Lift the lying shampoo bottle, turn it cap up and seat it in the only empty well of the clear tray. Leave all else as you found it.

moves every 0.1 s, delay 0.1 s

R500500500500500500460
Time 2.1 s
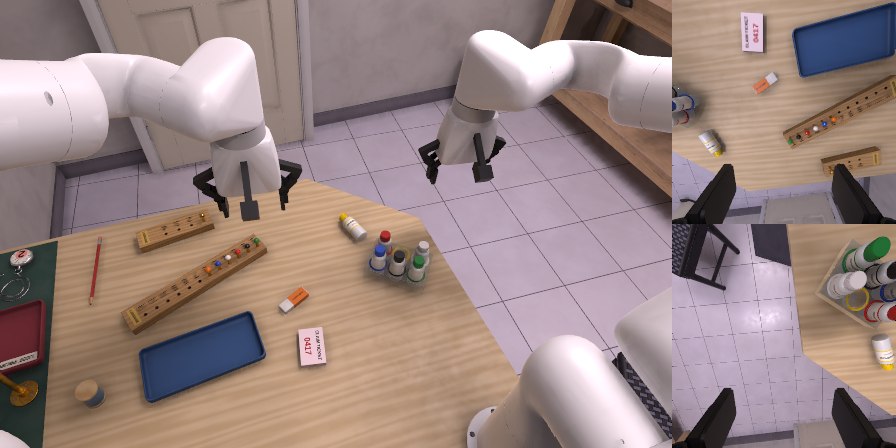C550 R559655412500600500401500483089e612574322 L463641378500600500402500483089e412554287

R496500500500504500460
R491501500500511500460
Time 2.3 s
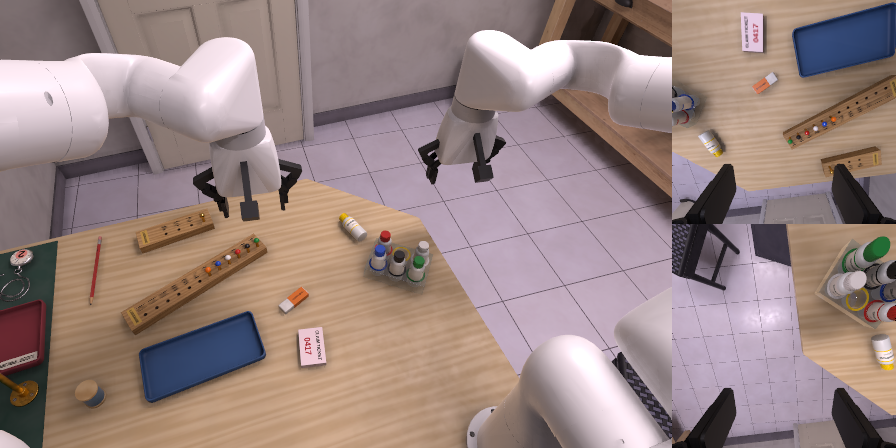C550 R559655412500600500401500483089e612574322 L463641378500600500402500483089e412554287

R478502500499524499460
R465504501499539499500
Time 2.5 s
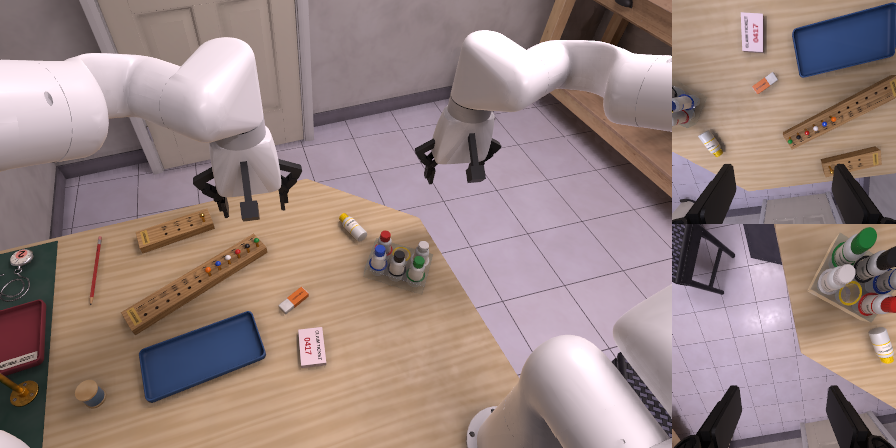C550 R556656412500600500400500494077e611573323 L463641378500600500402500483089e412554287

R454505501499548499500
R454506502500552498500 L500500500
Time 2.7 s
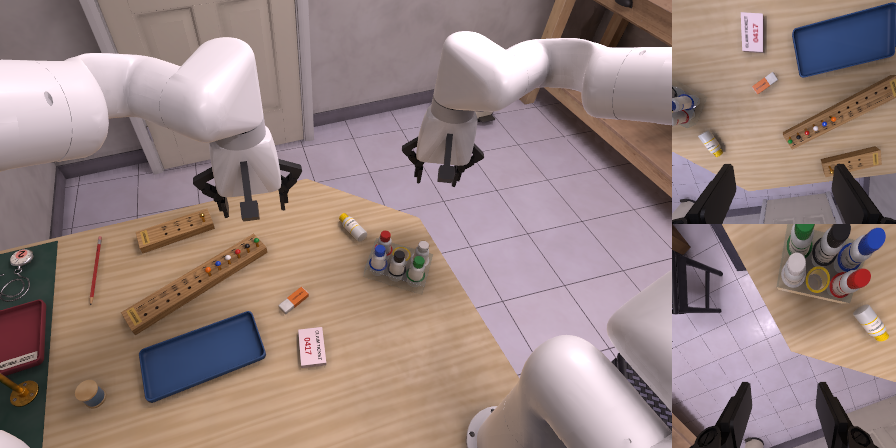C550 R548657413501600499403501524059e606571326 L463641378500600500402500483089e412554287

R452508501500553498500
R451507502500552498500
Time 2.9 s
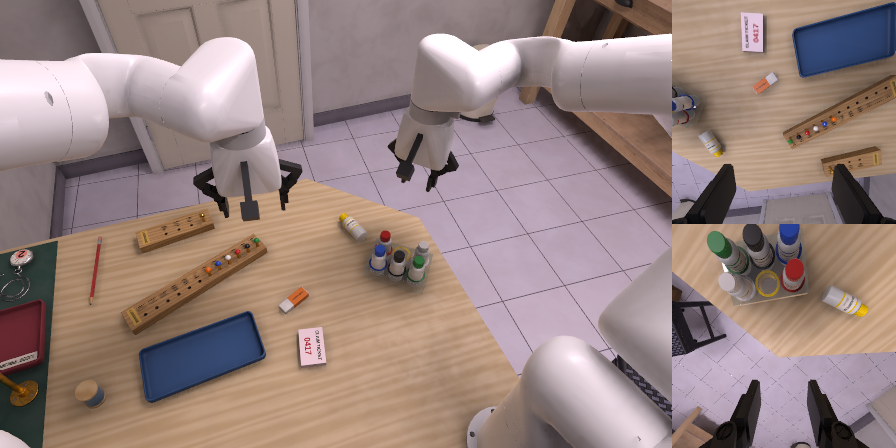C550 R538658413502600498418503558047e598568330 L463641378500600500402500483089e412554287

R454510501500552498500
R455511502501553497500
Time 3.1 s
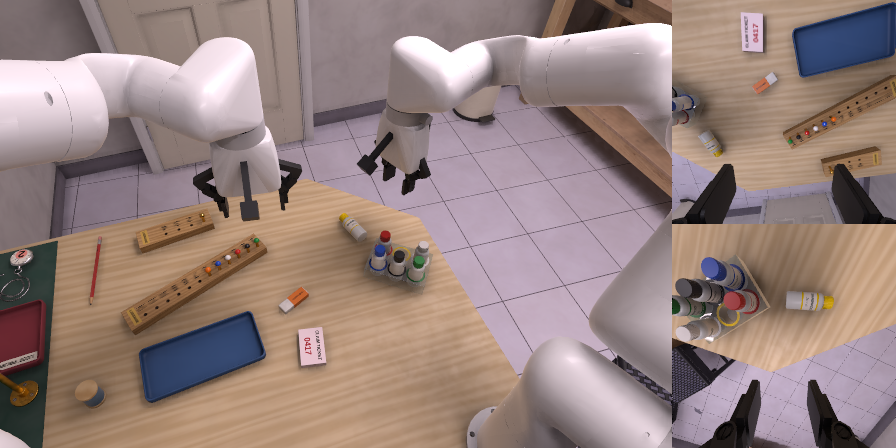C550 R529660414502600496445504583047e591567334 L463641378500600500402500483089e412554287

R458513500501552497500
R461513501501553497500e468504515
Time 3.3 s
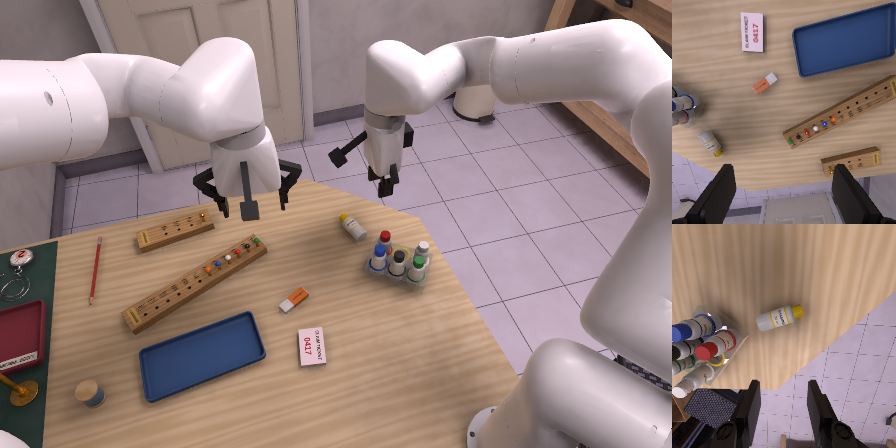C550 R519662414503600496479505598047e584568338 L463641378500600500402500483089e412554287

R466515501501552497500e470505513
R469516501501551496500e472506511
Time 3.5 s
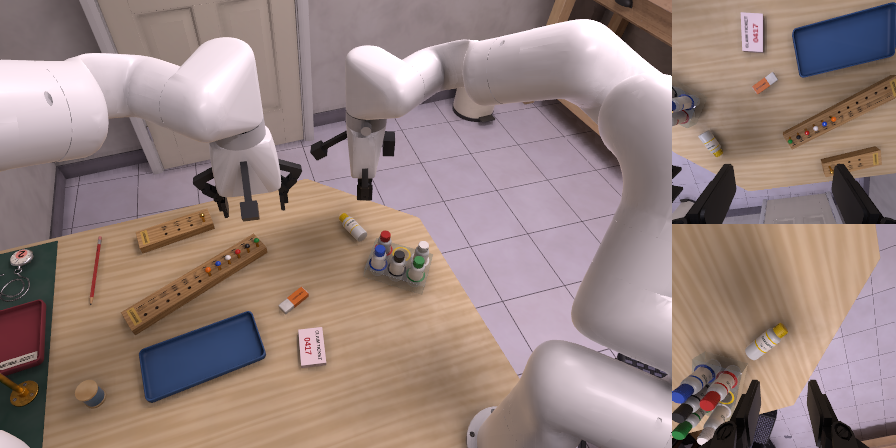C550 R512665414504600494516505599047e578569341 L463641378500600500402500483089e412554287

R477518500501549496500
R483517500502544496500
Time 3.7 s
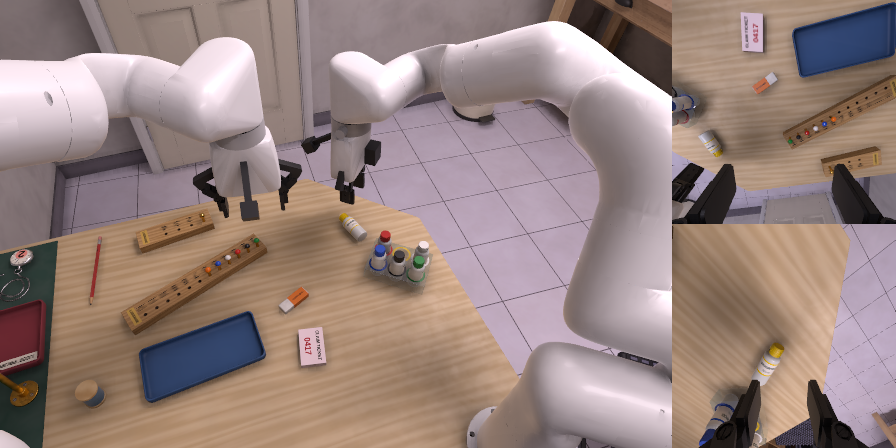C550 R506669415505600493550504587047e572570344 L463641378500600500402500483089e412554287

R490515500502533497500
R493515500501520499500
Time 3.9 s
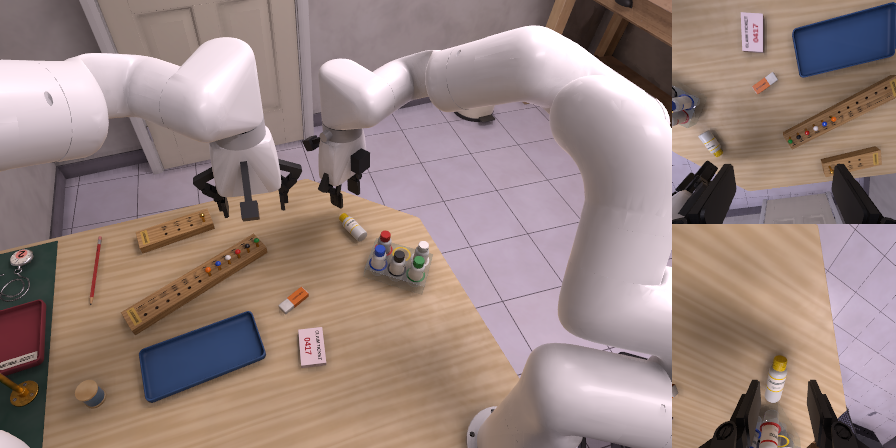C550 R503672415505600493573501569047e568572346 L463641378500600500402500483089e412554287

R497511499501510500500
hold
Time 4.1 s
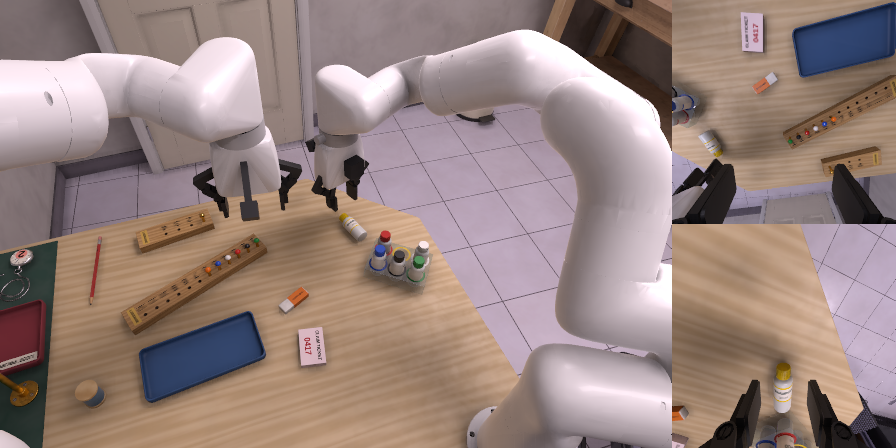C550 R502675415505600492580500560047e566573347 L463641378500600500402500483089e412554287

hold
R500500500
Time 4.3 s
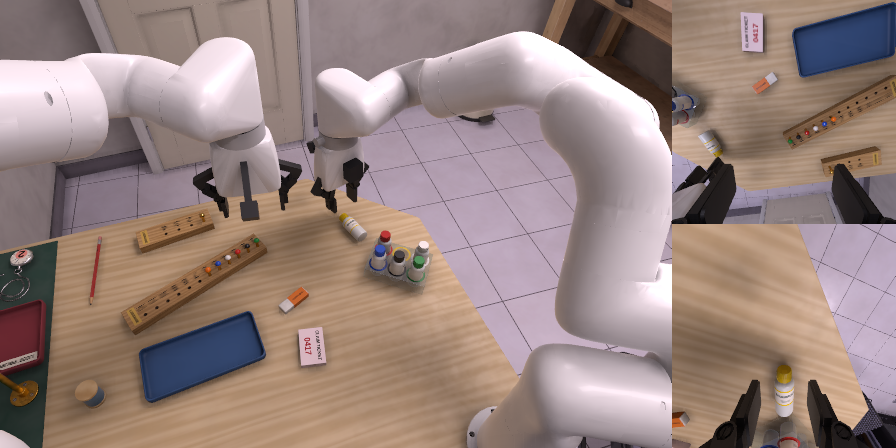C550 R502675414505600493581500558047e566573347 L463641378500600500402500483089e412554287

hold
R500502500
R500509500
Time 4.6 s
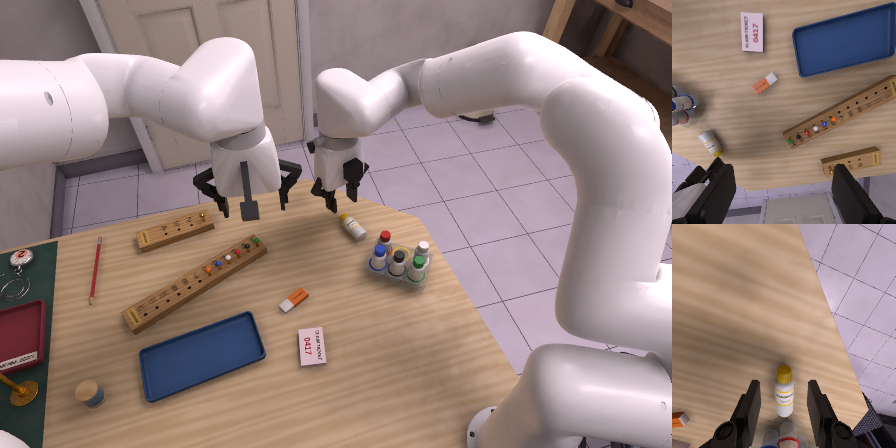C550 R502675415505600493581500558047e566573347 L463641378500600500402500483089e412554287

R501517499
R501522499
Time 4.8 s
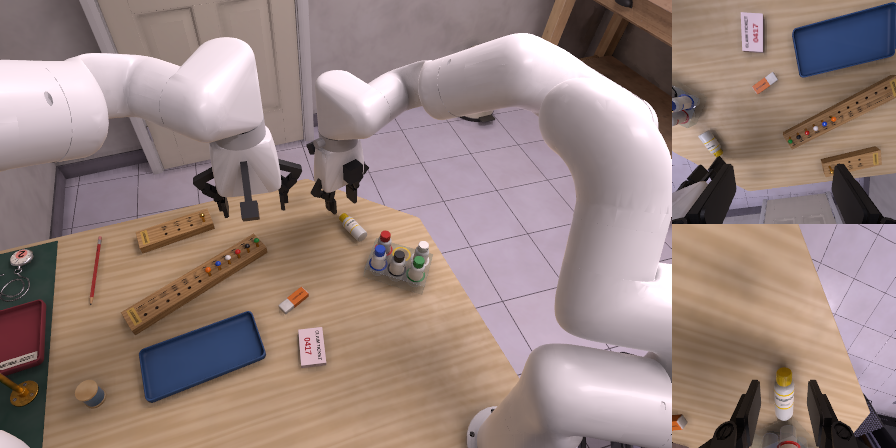C550 R502678415505600493581500558047e566573348 L463641378500600500402500483089e412554287

R500520499e503511510
R499515499
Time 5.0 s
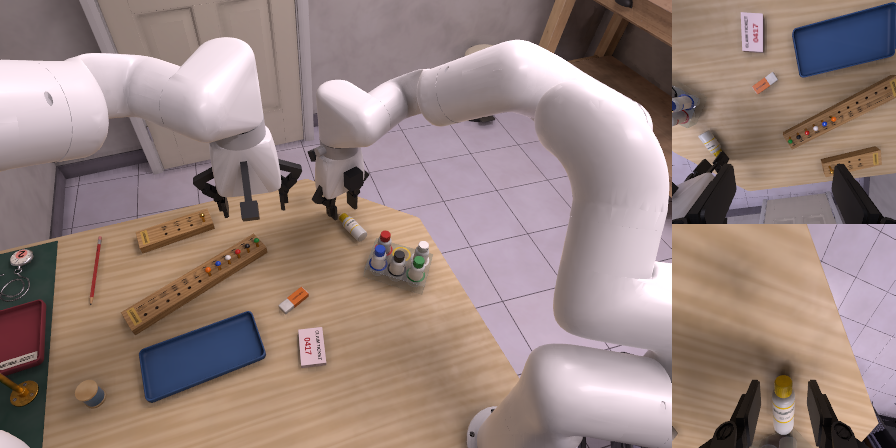C550 R502682414505600493581500558047e567575349 L463641378500600500402500483089e412554287

R500512499
R501506501500500500500
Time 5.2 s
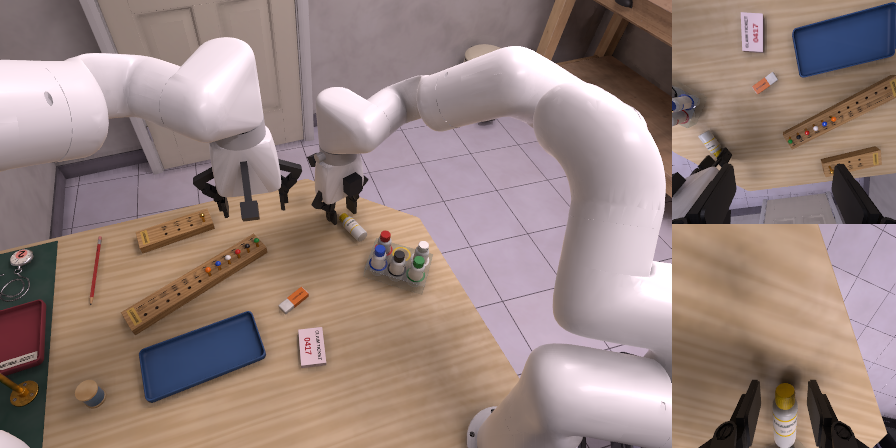C550 R502685414505600493581500559047e567577351 L463641378500600500402500483089e412554287

R501504500
R500501501
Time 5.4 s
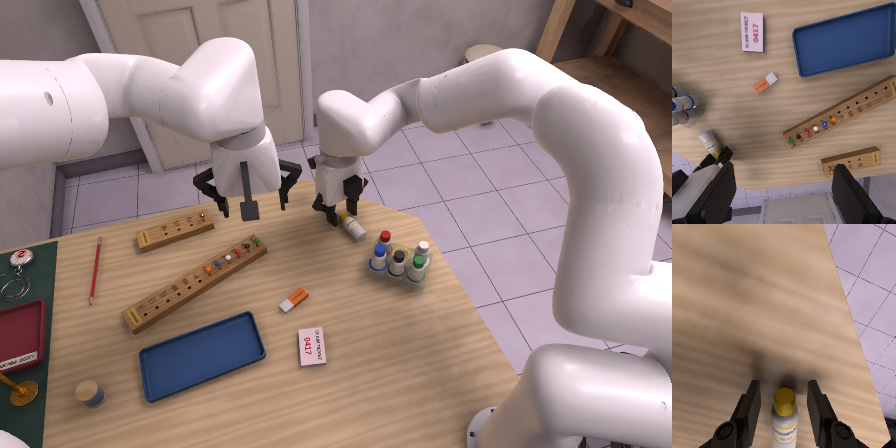C550 R502686414505600493581500558047e567578352 L463641378500600500402500483089e412554287

hold
hold
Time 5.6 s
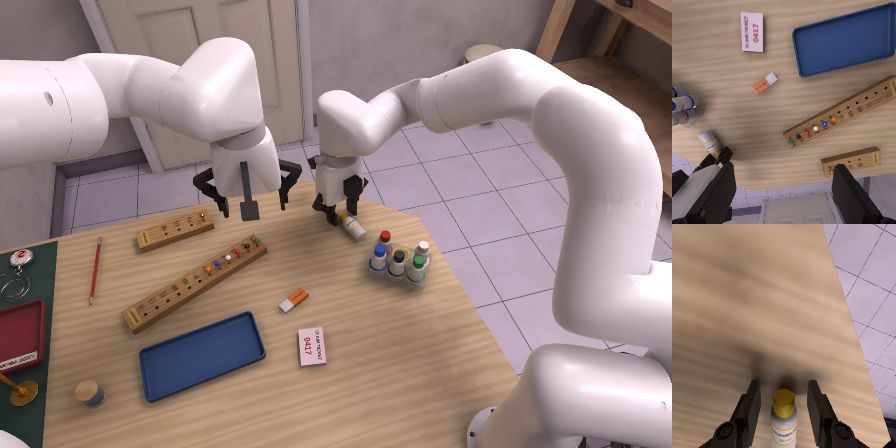C550 R502687414505600493581500559047e567578352 L463641378500600500402500483089e412554287

R500500500500500500460
R500500500500500500460
R500500500500500500460
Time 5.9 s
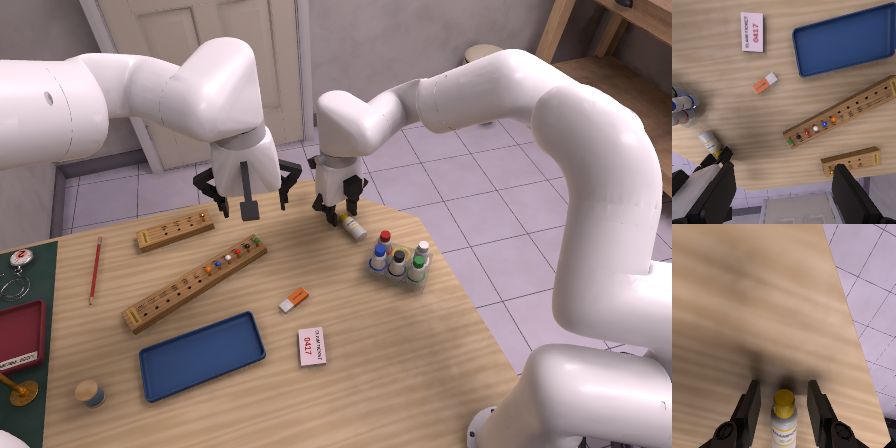C550 R502687414505600493581500559047e567578352 L463641378500600500402500483089e412554287

R500500500500500500460
R500500500500500500463
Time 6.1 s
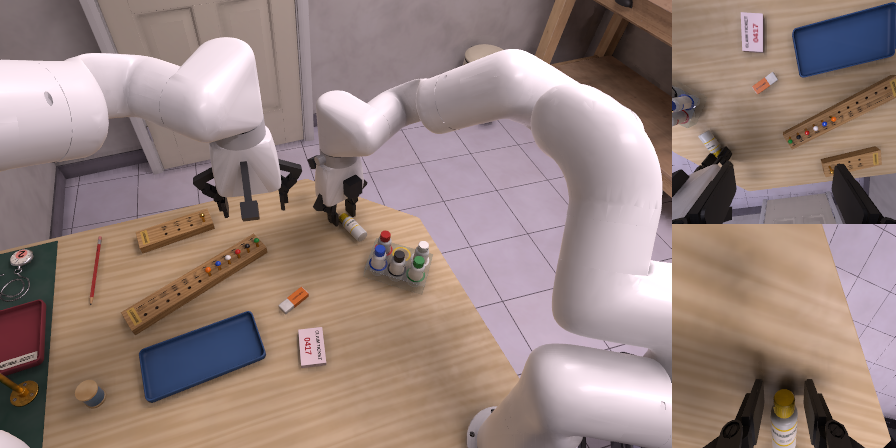C550 R502687414505600493581500559037e567579352 L463641378500600500402500483089e412554287

hold
hold
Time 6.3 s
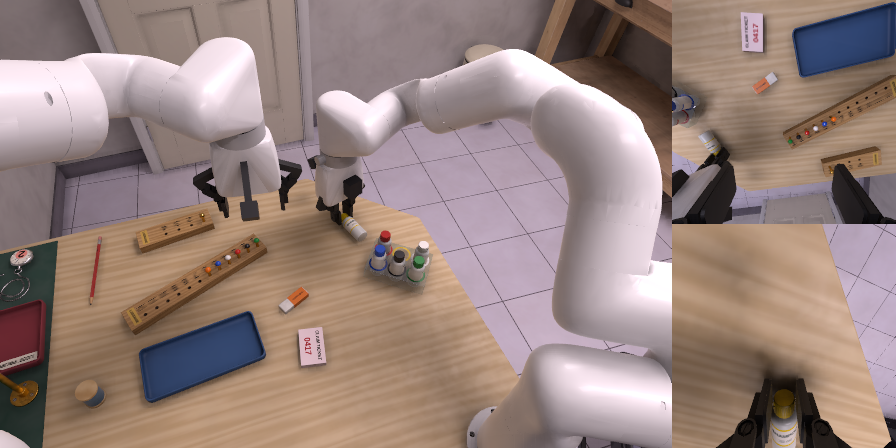C550 R502687414505600493581500559020e567579352 L463641378500600500402500483089e412554287

hold
hold
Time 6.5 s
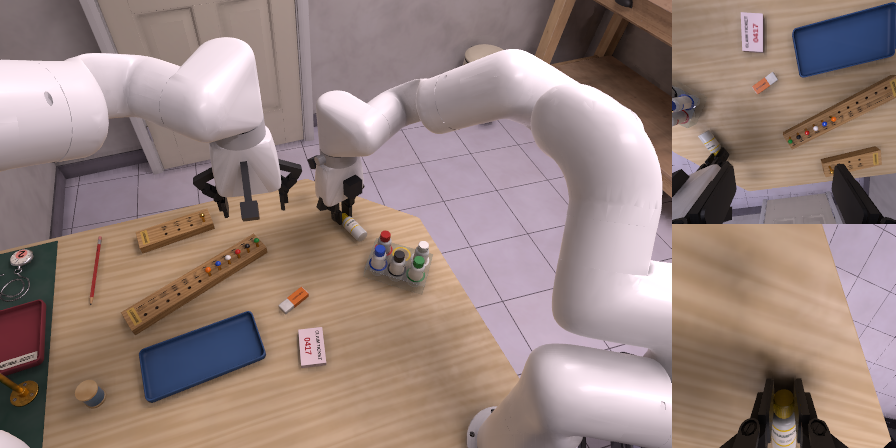C550 R502687414505600493581500558020e567579352 L463641378500600500402500483089e412554287

hold
R500491500499499500500
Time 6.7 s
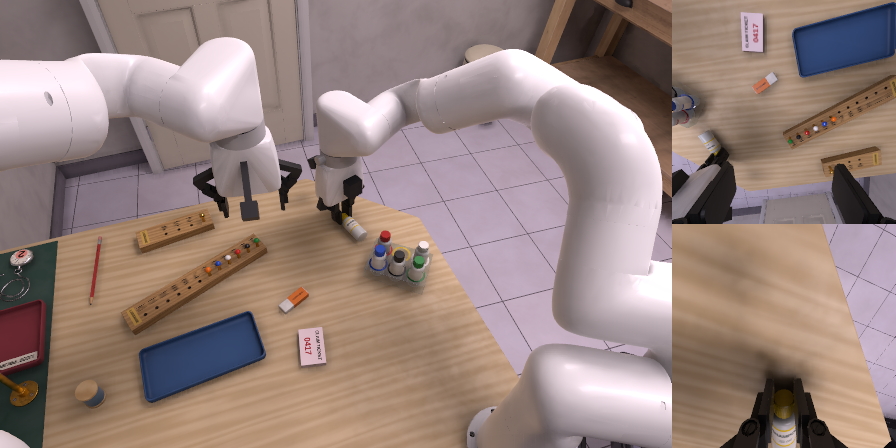C550 R502687414505600493581500558019e567579352 L463641378500600500402500483089e412554287

R501481499498497501500
R503465497492487505500
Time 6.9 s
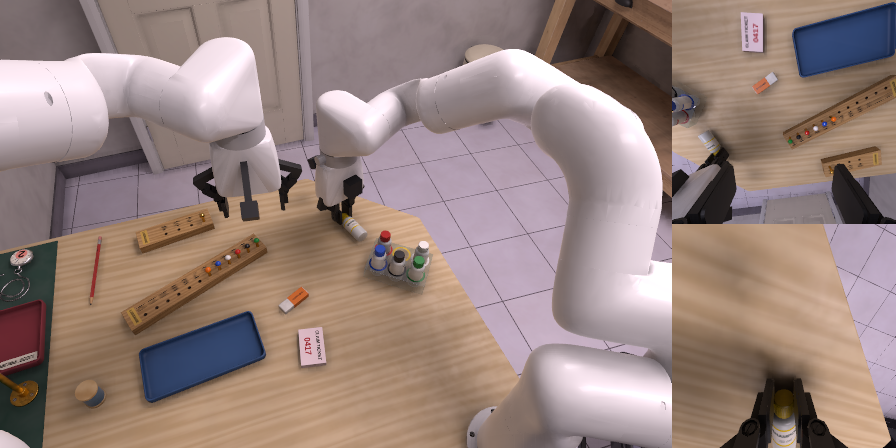C550 R502686414505600492581501559019e567578352 L463641378500600500402500483089e412554287

R508458492484477509500
R512456489480471514500
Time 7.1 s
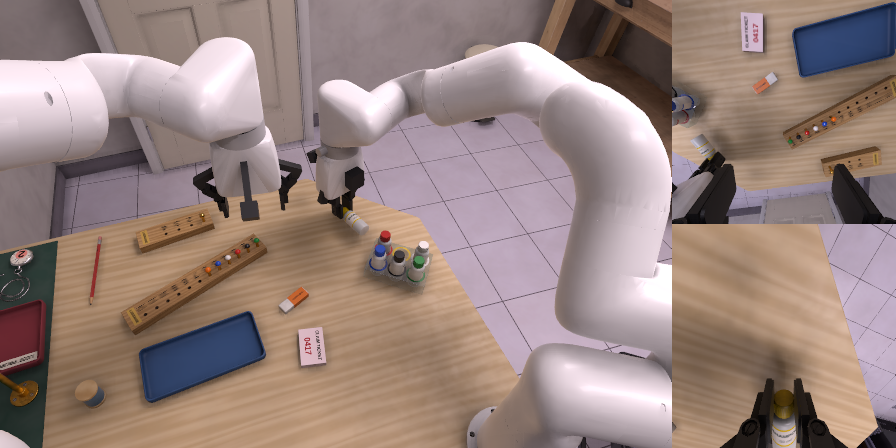C550 R502680413503599489576505564019e570577350 L463641378500600500402500483089e412554287

R514462486478469517500e520511506
R518468483479468519500
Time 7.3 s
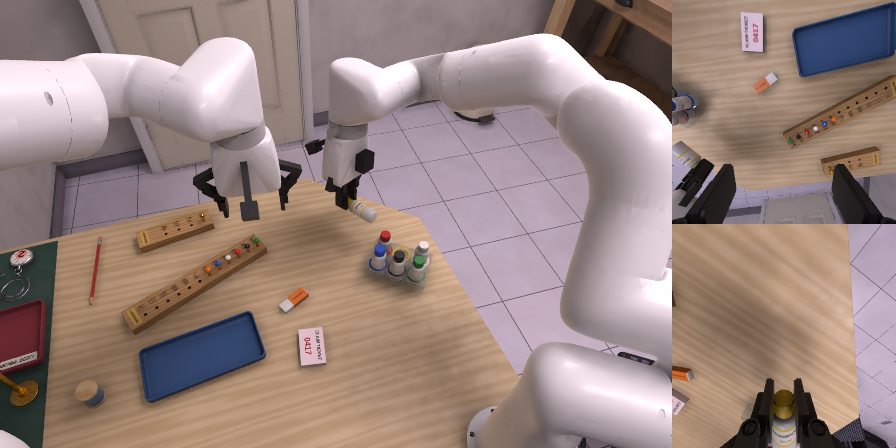C550 R504670411498597477561519577019e574577350 L463641378500600500402500483089e412554287

R520471481480468522500
R523475480481470524500
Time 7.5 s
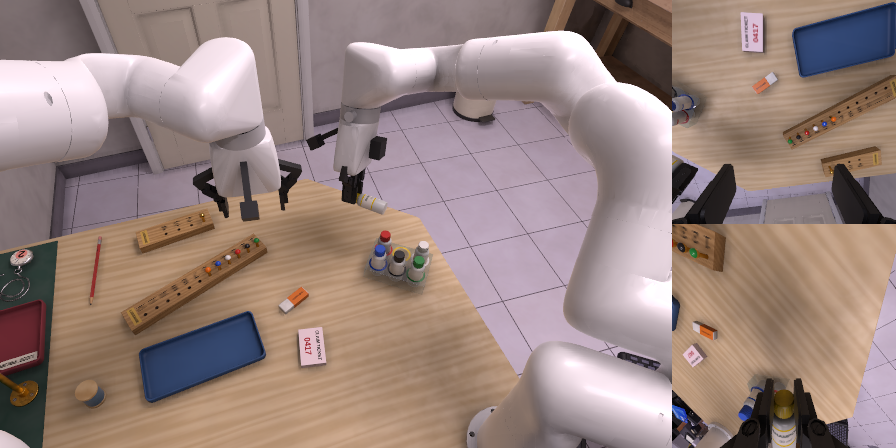C550 R508663408492592463539537584019e578579351 L463641378500600500402500483089e412554287

R524478479481472526500
R524482478482474528500
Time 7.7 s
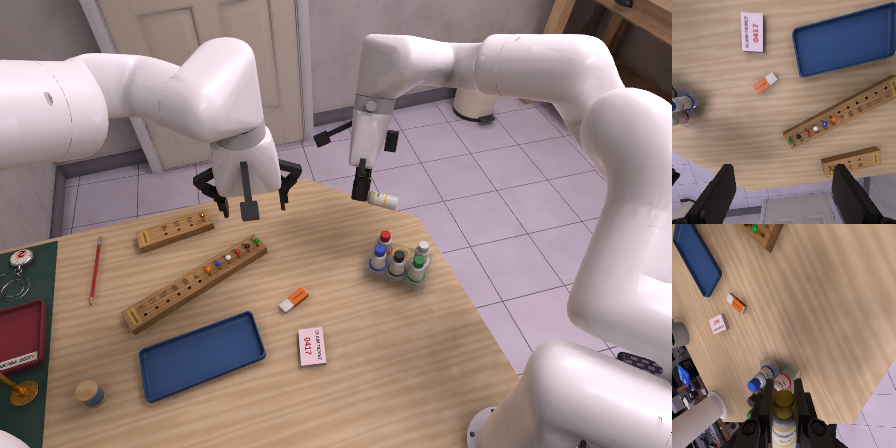C550 R512658404486585450513552585019e584583353 L463641378500600500402500483089e412554287

R524486478483475530500
R525488479484477533500
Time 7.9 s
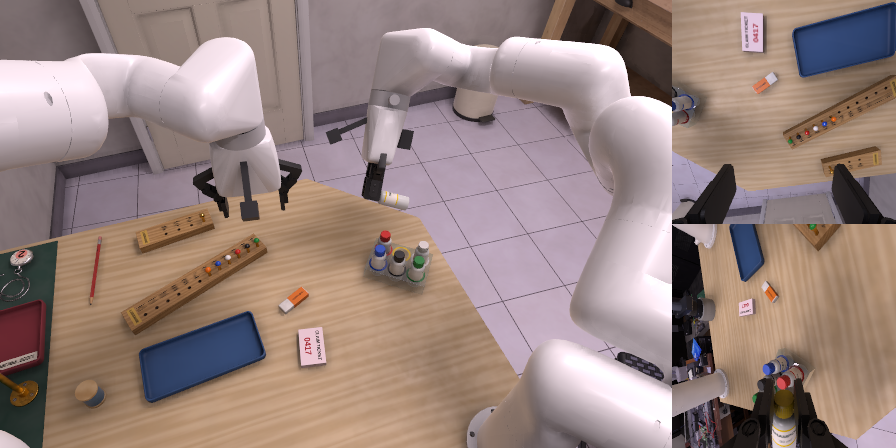C550 R517654400481576438487561578019e588588354 L463641378500600500402500483089e412554287

R524491479485478535500e521532507
R523494481486481536500
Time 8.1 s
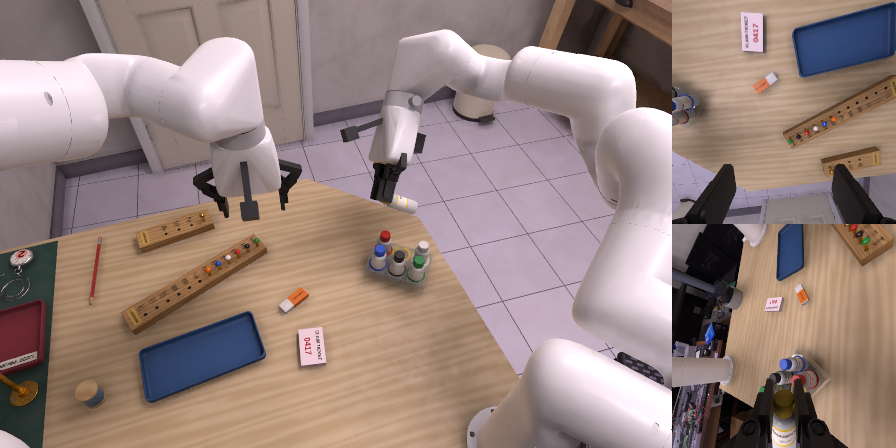C550 R522651395476564427461562568019e593594355 L463641378500600500402500483089e412554287

R519496482487483537500
R517499485488486538500
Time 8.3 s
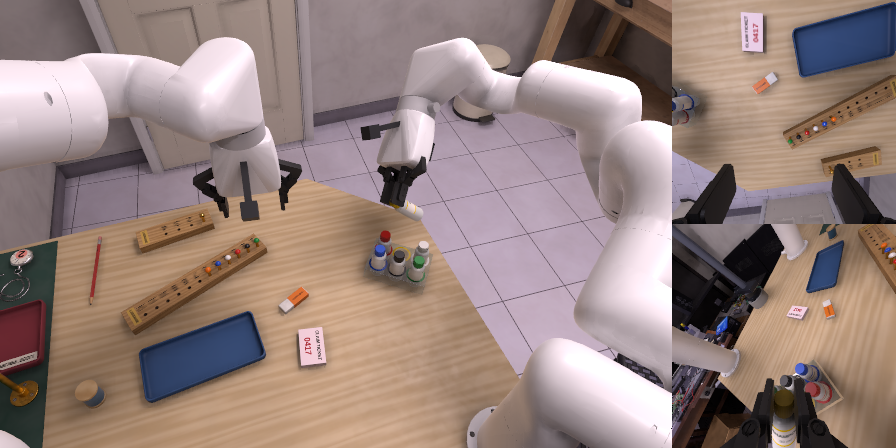C550 R526650391472551419438555556019e598600356 L463641378500600500402500483089e412554287

R514501487488489539500
R510502491489492536500
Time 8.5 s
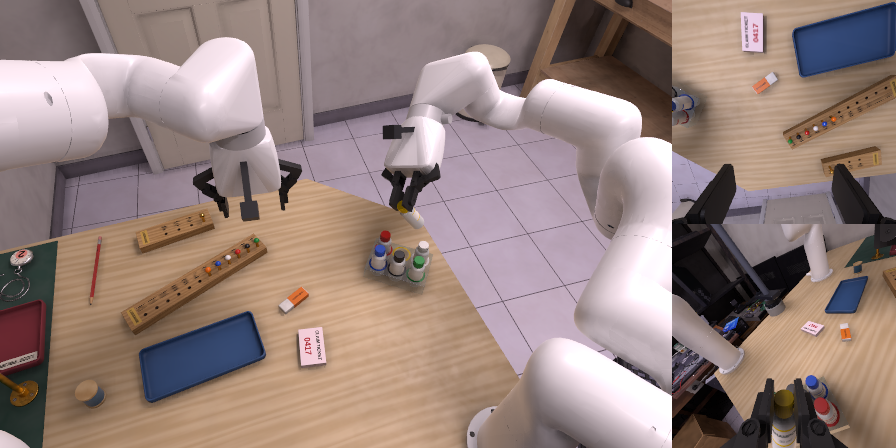C550 R530649388469537413420540545019e601608357 L463641378500600500402500483089e412554287

R507503494491494532500
R503502497494496523500
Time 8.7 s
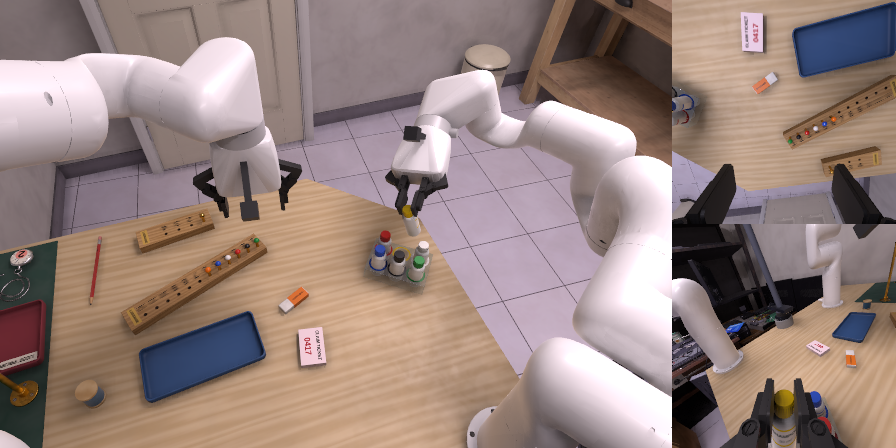C550 R532650386466522409410520538019e603617357 L463641378500600500402500483089e412554287

R501502498496498515500
hold
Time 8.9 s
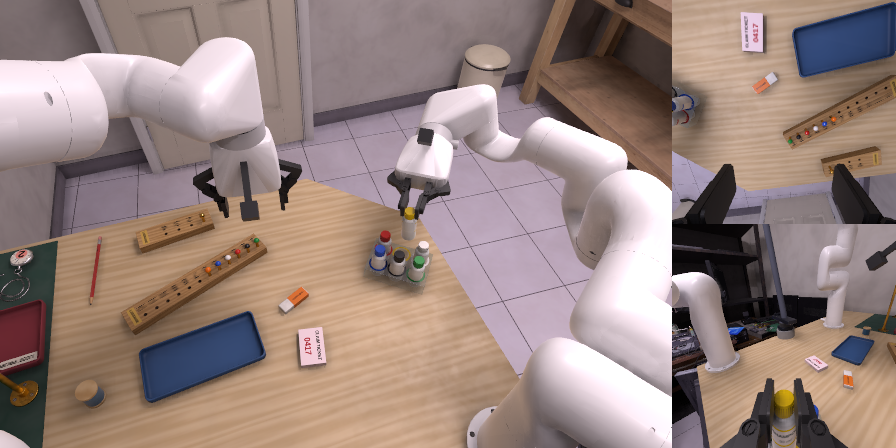C550 R533650386466512407406505535019e603624358 L463641378500600500402500483089e412554287

R500501500499500502500
hold
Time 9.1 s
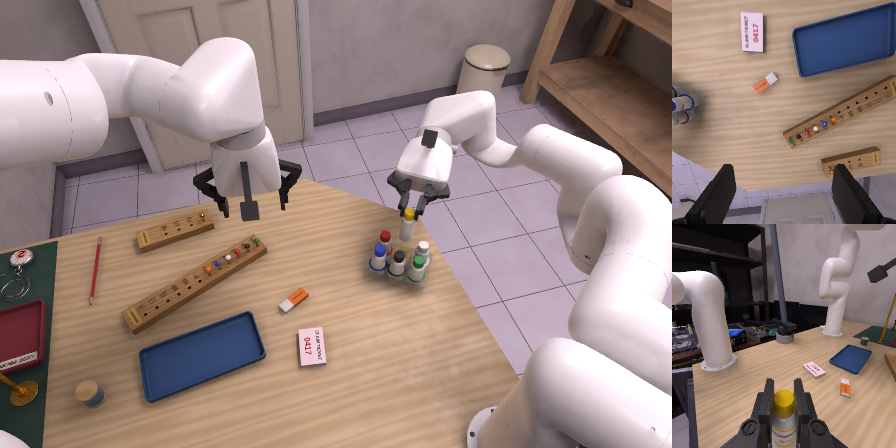C550 R533650385466509406406500534019e603626358 L463641378500600500402500483089e412554287

R500500500
hold
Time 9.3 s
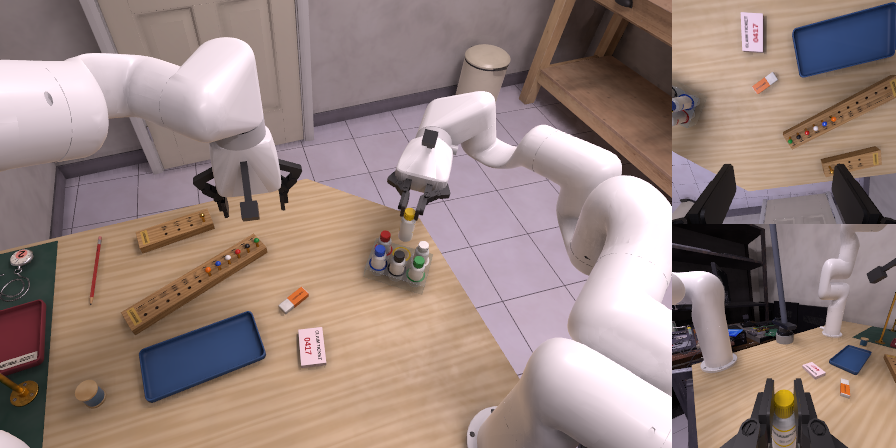C550 R533650386466509407406500535019e603626358 L463641378500600500402500483089e412554287

R500505500e499498500
R500513500
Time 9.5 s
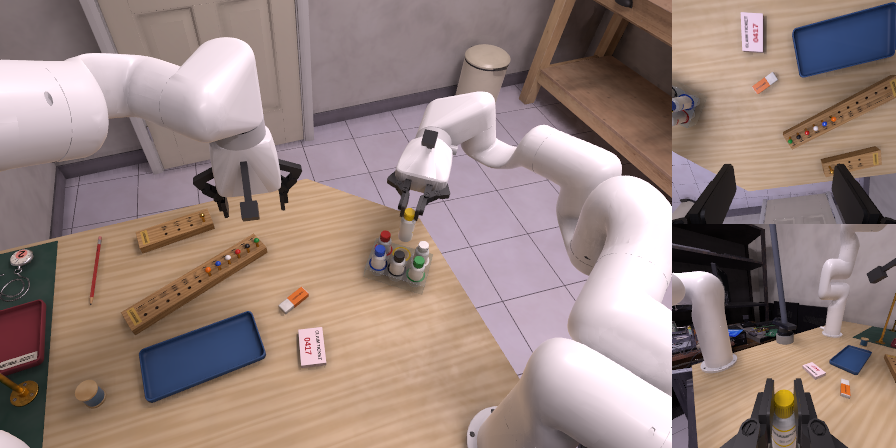C550 R533650385466509407406500535019e603626358 L463641378500600500402500483089e412554287

R500522499
R500526499
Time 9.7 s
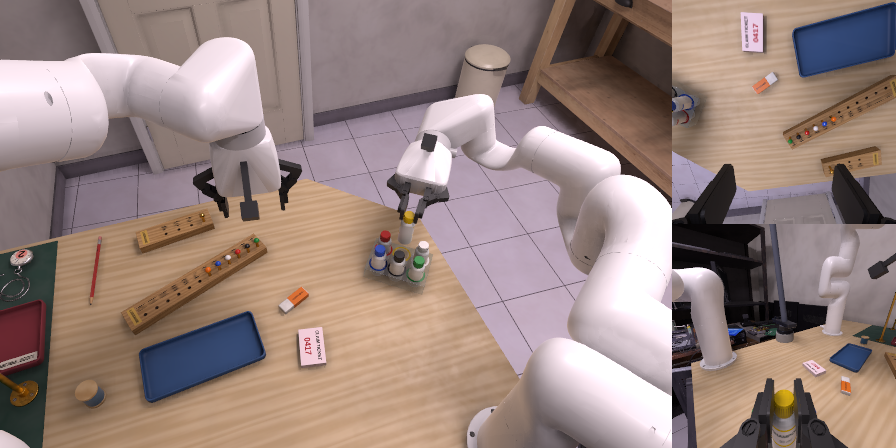C550 R533654385466509407406500535019e602626358 L463641378500600500402500483089e412554287

R500525500
R500521500
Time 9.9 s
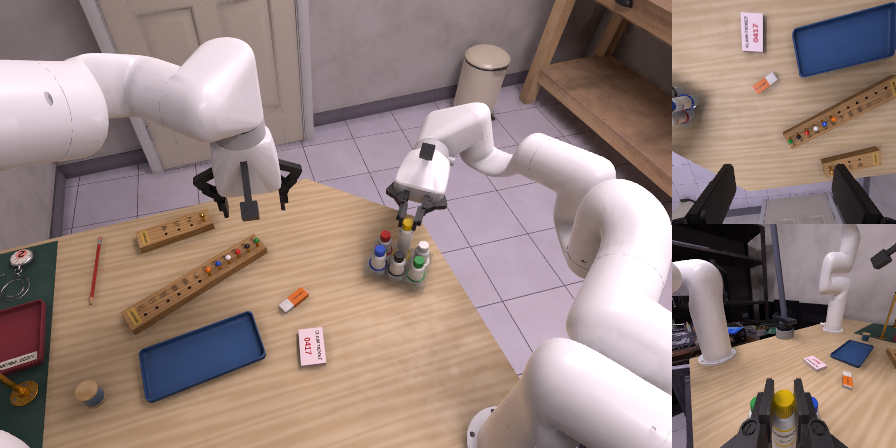C550 R533659385465508407406500535019e602628358 L463641378500600500402500483089e412554287

R500515500
R500510500
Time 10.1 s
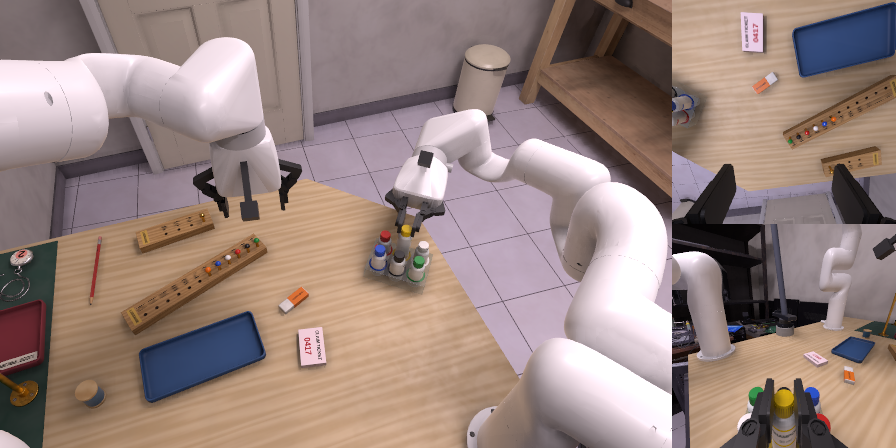C550 R533663385466508406406500534019e601630359 L463641378500600500402500483089e412554287

R500507500
R500506500
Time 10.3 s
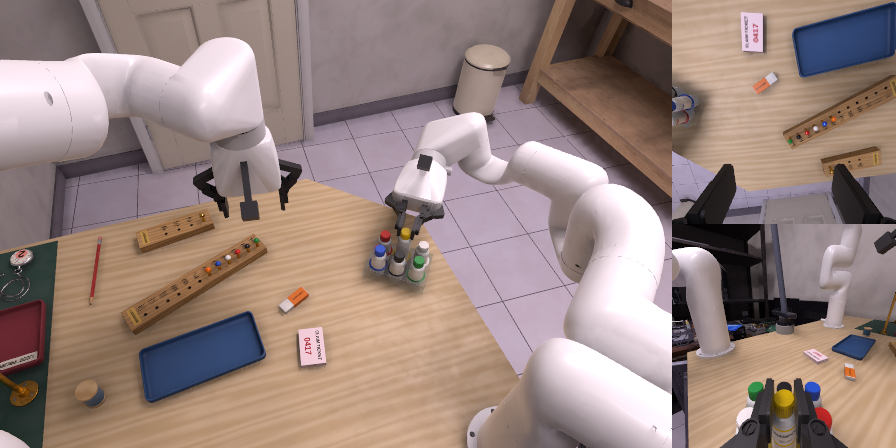C550 R533665385466509407406500535019e601631359 L463641378500600500402500483089e412554287

R500508500
R500509500
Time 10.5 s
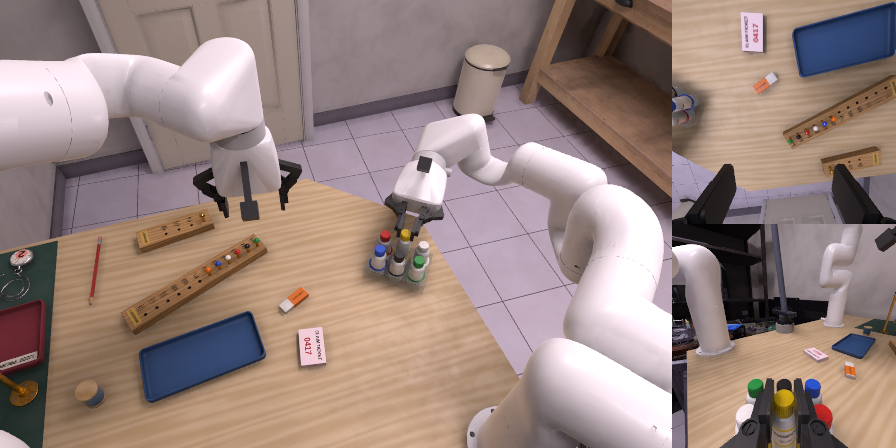C550 R533666385465509407406500535019e600632359 L463641378500600500402500483089e412554287

R500509500
R500509500
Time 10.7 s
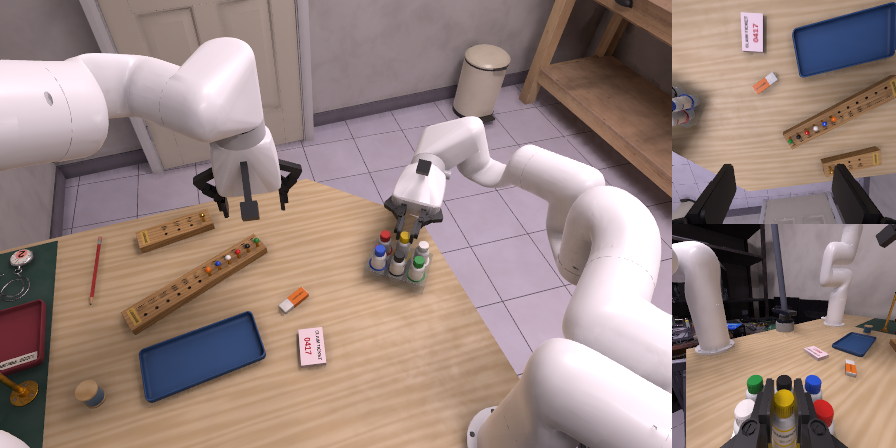C550 R533668385466509407406500535019e600633359 L463641378500600500402500483089e412554287

R500508500
R500506500
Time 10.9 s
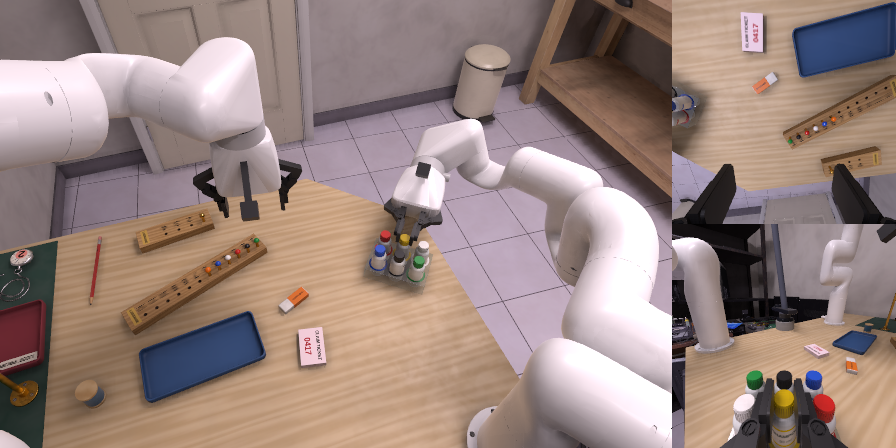C550 R533670385466509407406500535019e599634359 L463641378500600500402500483089e412554287

R500503500
hold
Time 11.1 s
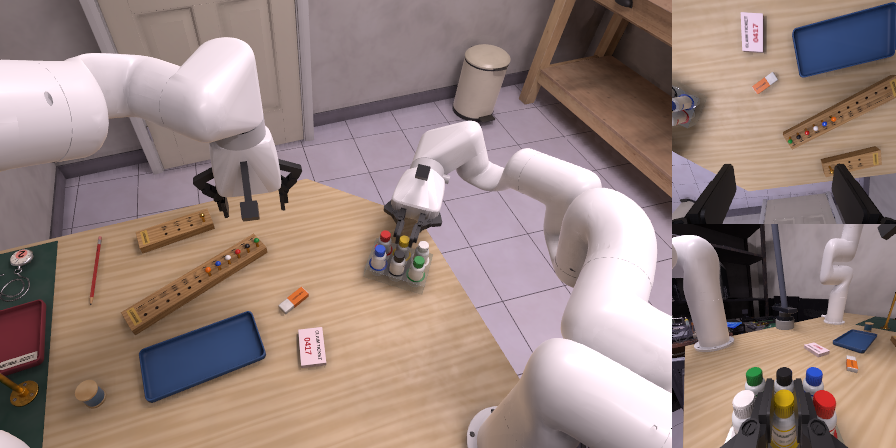C550 R533671385466509407406500535019e599634359 L463641378500600500402500483089e412554287

hold
R500501500500500500510
R500501500500500500506
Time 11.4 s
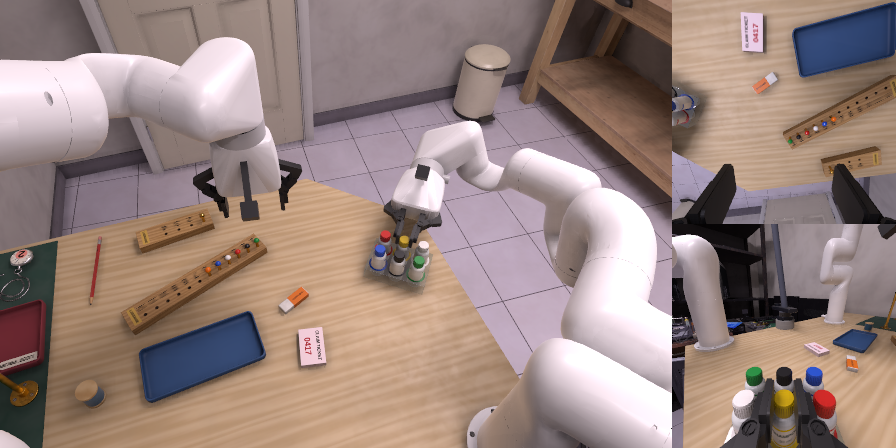C550 R533671385466509407406500535019e599634359 L463641378500600500402500483089e412554287

hold
hold
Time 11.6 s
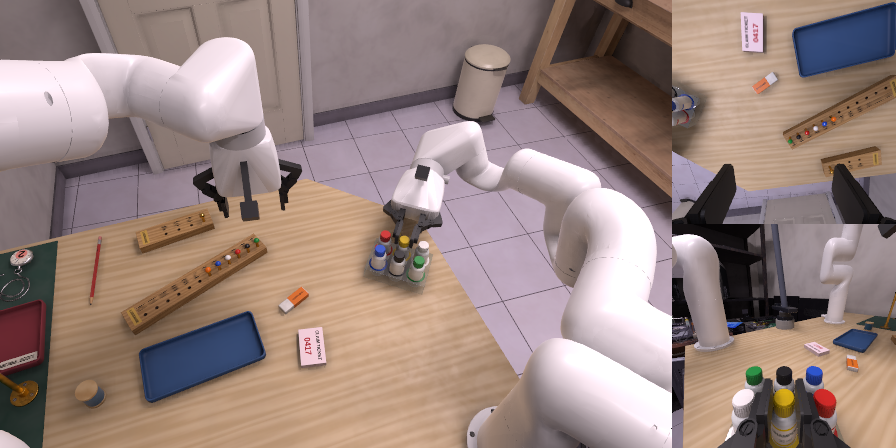C550 R533671385466509406406500535025e599634359 L463641378500600500402500483089e412554287

R500496500
R500491500
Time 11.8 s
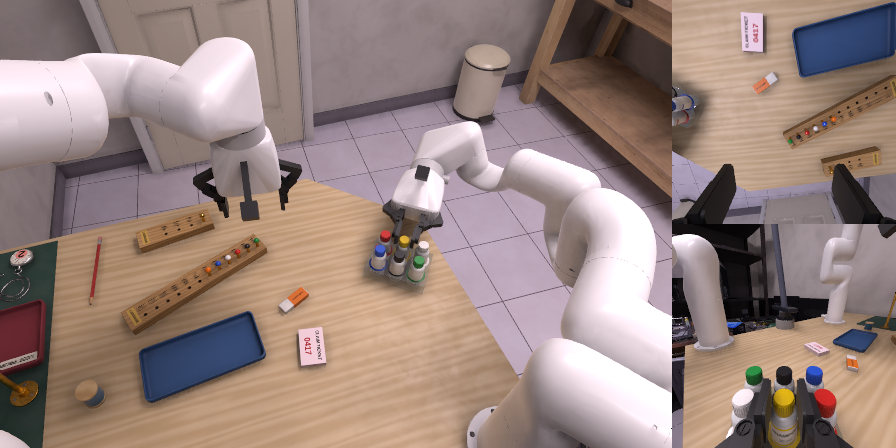C550 R533671385466509407406500535025e599634359 L463641378500600500402500483089e412554287

R501483504
R504475511
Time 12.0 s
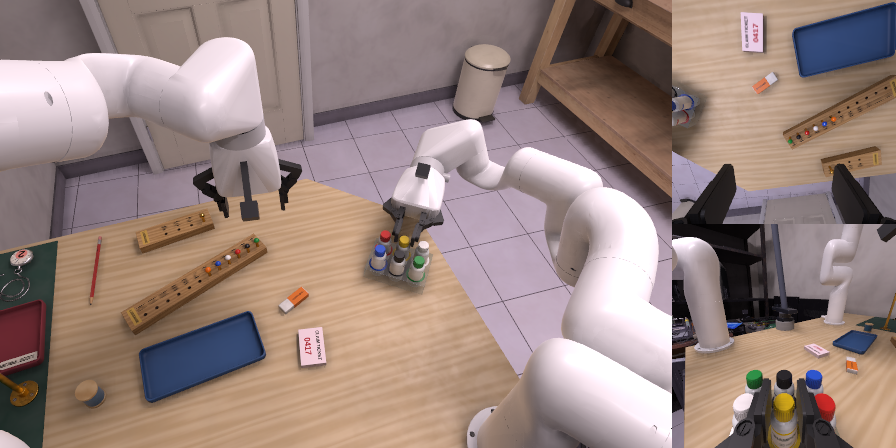C550 R533669385466509407406500535025e599634359 L463641378500600500402500483089e412554287

R507468521500500500540
R510466531500500500540
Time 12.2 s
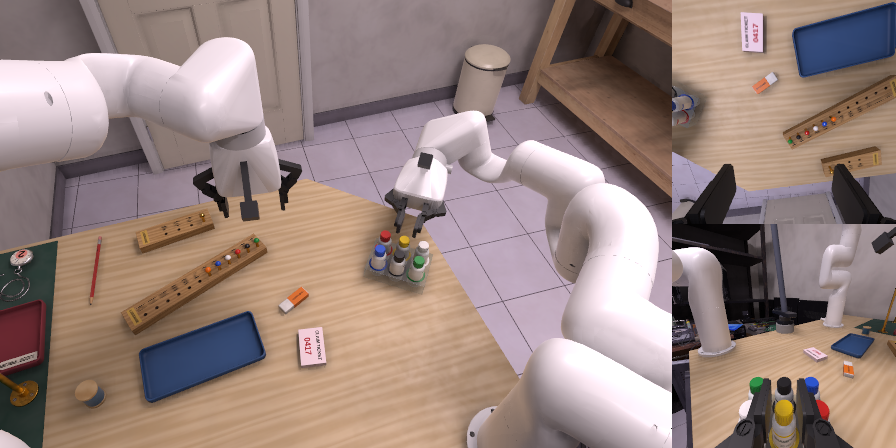C550 R534663388465509407406500535025e599632360 L463641378500600500402500483089e412554287

R510470531500500500540
R508478523500499500540
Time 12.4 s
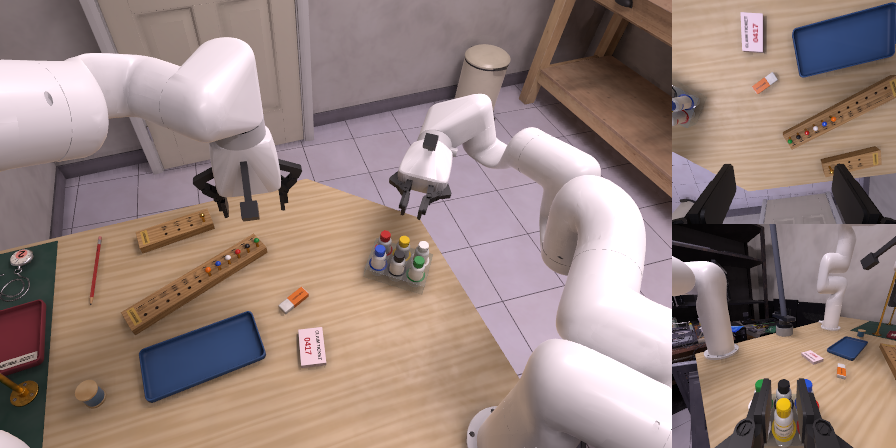C550 R536657395465509407406500535027e593630362 L463641378500600500402500483089e412554287

R504488512499499500540
R500495504499499500540
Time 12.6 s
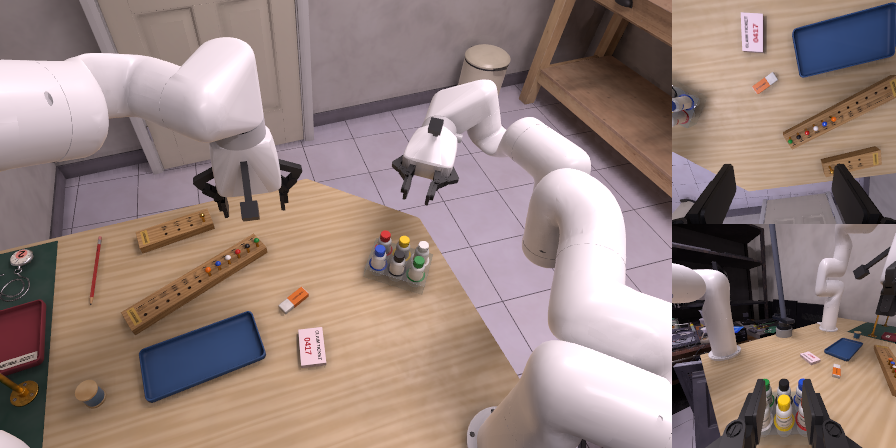C550 R538653399465509407406500535041e586629365 L463641378500600500402500483089e412554287

R501500501500500500540
R500501500500499500535
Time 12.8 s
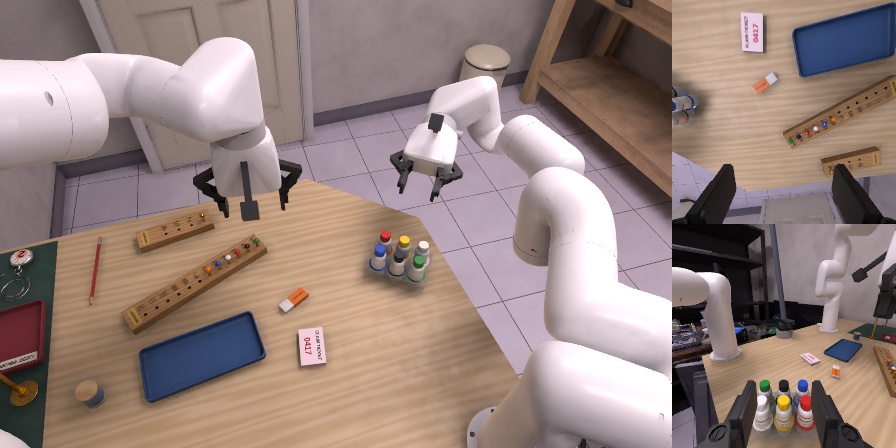C550 R538652400465509407406500535058e582629366 L463641378500600500402500483089e412554287

hold
hold
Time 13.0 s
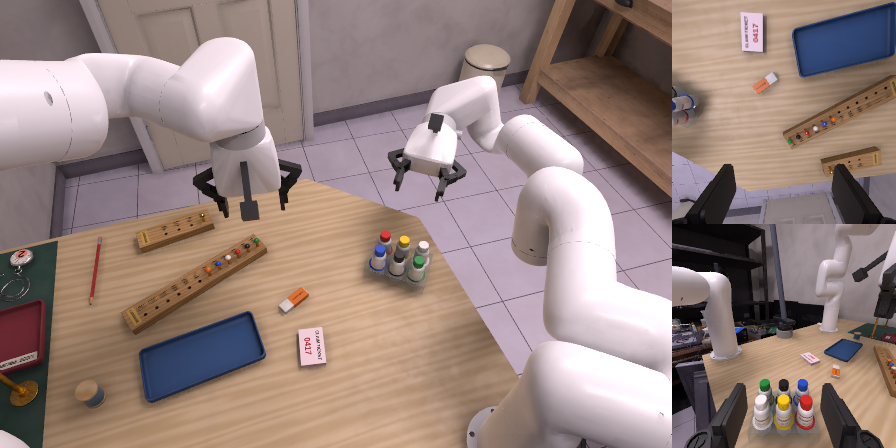C550 R538652400466509407406500535076e581629366 L463641378500600500402500483089e412554287

hold
hold
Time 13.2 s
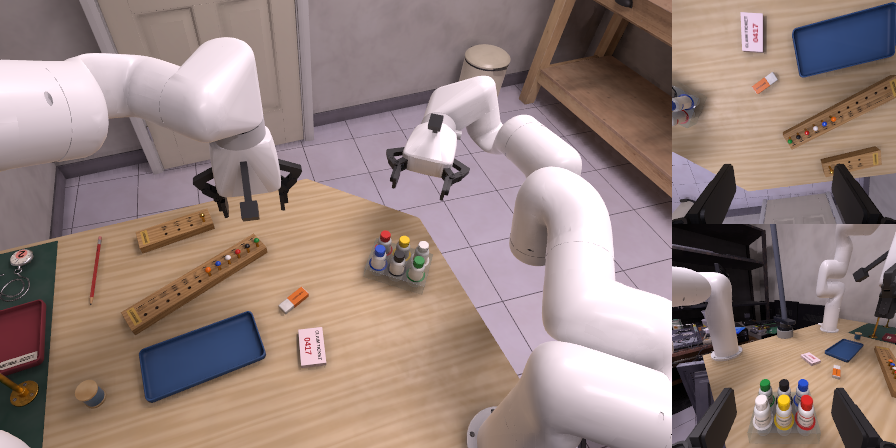C550 R538652400466509406406500534089e580629366 L463641378500600500402500483089e412554287

hold
hold
